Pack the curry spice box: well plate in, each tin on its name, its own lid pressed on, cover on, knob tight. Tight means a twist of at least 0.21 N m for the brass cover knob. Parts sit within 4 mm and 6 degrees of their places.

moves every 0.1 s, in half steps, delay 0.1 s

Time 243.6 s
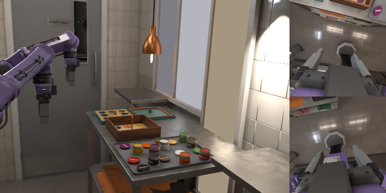C514 R413583483500600500540500408094e402559405 L408572597500600500540500408094e342551559

hold
R500496500 L500496500
R500488500e500488500 L500488500e500488500
R500474500e500474500 L500474500e500472500
R500458500e500458500 L500458500e499456499
R499446499e499448501 L499444499e501450501
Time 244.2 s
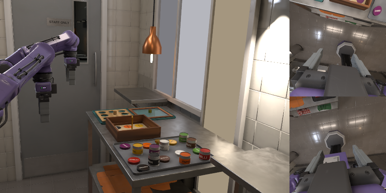C514 R414580483500600500540500408094e402555406 L408569597500600500540500408094e342548559

R499436499e496444504 L500436500e505450503
R500438500e496444504 L500436500e505450503
R500442500e497446503 L500442500e503450503
R500446500e499448501 L500446500e501450501
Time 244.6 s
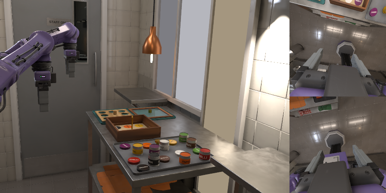C514 R413571483500600500540500408094e401547406 L408560597500600500539500408094e342541559

R500450500e500450500 L500450500e500448500
R500450500e500448500 L500450500e500448500
R500450500e500448500 L500450500e499448499
R500448500e500448500 L500448500e500448500
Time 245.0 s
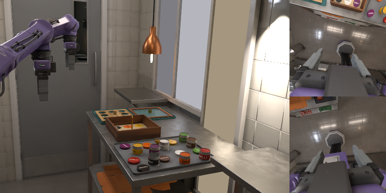C514 R413561483500600500540500408094e401536406 L408550597500600500540500408094e342530559

R500448500e501450499 L500448500e500448500
R500448500e500448500 L500448500e500448500
R500448500e500448500 L500448500e500448500
R500448500e500448500 L500448500e500448500
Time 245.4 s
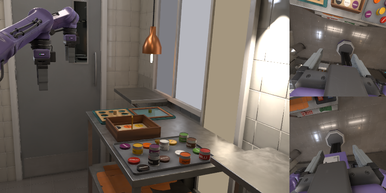C514 R413552483500600500540500408094e401527406 L408541597500600500540500408094e342521559

R500450500e501450499 L500450500e499448499
R500454500e503452497 L500454500e496446498
R500464500e506456495 L500462500e493444495
R499476499e504468496 L500476500e493460495
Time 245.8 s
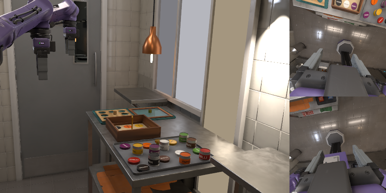C514 R413543483500600500540500408094e402519406 L408532597500600500540500408094e342512559

hold
hold
hold
B500500501
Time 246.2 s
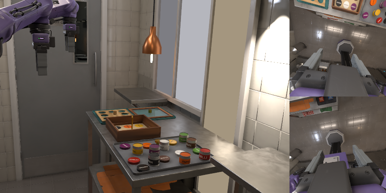C514 R413541483500600500540500408094e402517405 L408530597500600500540500408094e341509559

B500500507
B500500519
R500500503 L497498500 B500500533
L496500504 B500500546
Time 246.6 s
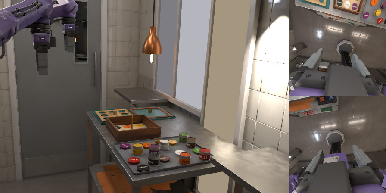C514 R413541484500600500542500409094e403517407 L405530599500600500541500409094e340509559

B500500557
B500500567
R497498503 L497498503 B500500573
L497498500 B500500577
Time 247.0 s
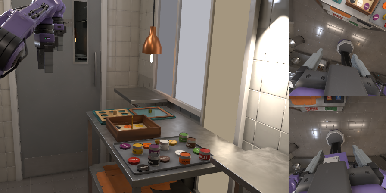C514 R411541499500600500555500417094e413517420 L385530611500600500555500417094e327509560

B500500579
B500500578
B500500574
B500500568
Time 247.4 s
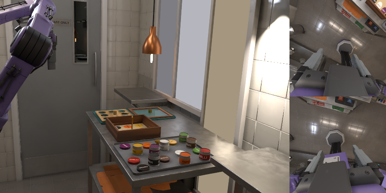C514 R404541518500600500573500431094e424517442 L353530621500600500572500431094e308509559

B500500560
B500500549
B500500537
R503500497 L504498499 B500500523
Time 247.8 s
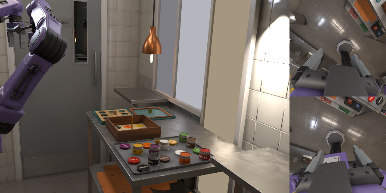C514 R394541532500600500584500446094e429517463 L325530624500600500584500446094e291509554

B501500510
R504500496 L507500499 B505500503
B514500503
L504502502 B525500506
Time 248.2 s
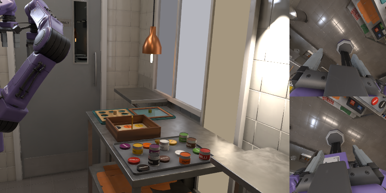C514 R393541535500600500586500449094e430517467 L321530624500600500586500449094e291510556

B536500509
B545500512
B553501514
B560501516
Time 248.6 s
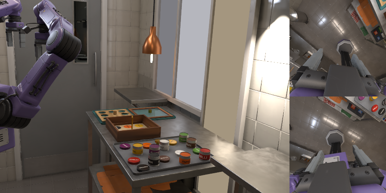C514 R400541550500600500587500451094e439517486 L326530638500600500587500451094e298509570

B565501516
B569501516
B571501518
B571501518
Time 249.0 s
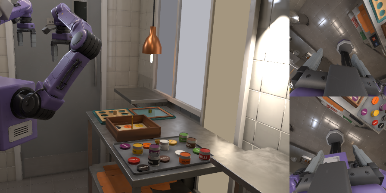C514 R408541574500600500589500455094e449517508 L331530658500600500589500455094e305509587

B570501518
B566501517
B561501516
B555501514
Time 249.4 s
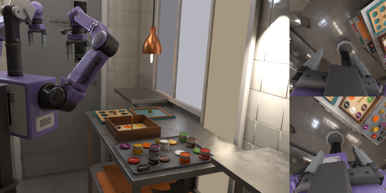C514 R418541604500600500591500460094e462517540 L336530685500600500591500460094e313509611

B548501512
B539501509
B529500506
B518500503
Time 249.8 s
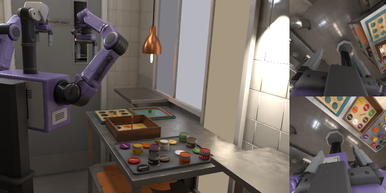C514 R423541626500600500593500463094e470517562 L338530703500600500593500463094e319509628

hold
hold
hold
hold
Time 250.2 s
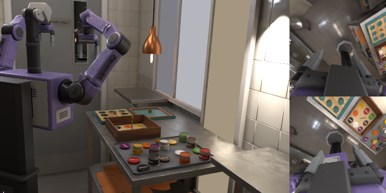C514 R424541630500600500593500464094e471517567 L339530706500600500593500464094e320509632

hold
hold
hold
hold
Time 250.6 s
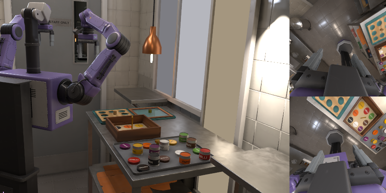C514 R424541630500600500593500464094e471517567 L339530706500600500593500464094e320509632

hold
R505512509500504500460
R513530523500508500460
R524554543500516500460
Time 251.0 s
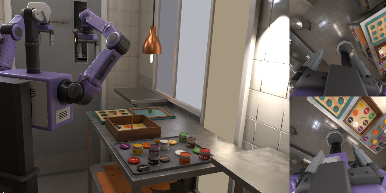C514 R424541630500600500593500463094e471517567 L339530706500600500593500464094e320509632

R532572557500522500483
R538588568500526500500
R541596573500528500500
R543600576500530500500
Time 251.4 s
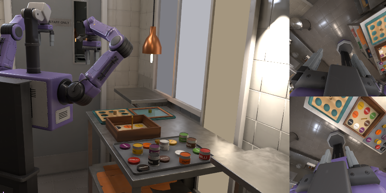C514 R430555640500600500587500451048e476522574 L339530706500600500593500464094e320509632

R543602576500530500500
R543602576503530500500
R543602576503530500500
R543600579503530500500
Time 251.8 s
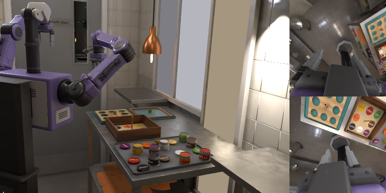C514 R437572653500600500577500436048e479529582 L339530706500600500593500464094e320509632

R543600579500530500500
R543600579501530499500
R545602578501532499500
R545602578501532499500
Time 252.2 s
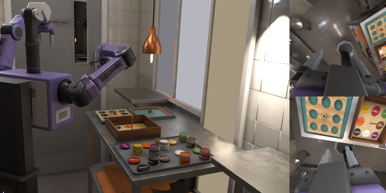C514 R444587665500600499566500425048e479534590 L339530706500600500593500464094e320509632

R545602578501530499500
R543602579503530500500
R542602578503530500500
R541598573503530500500
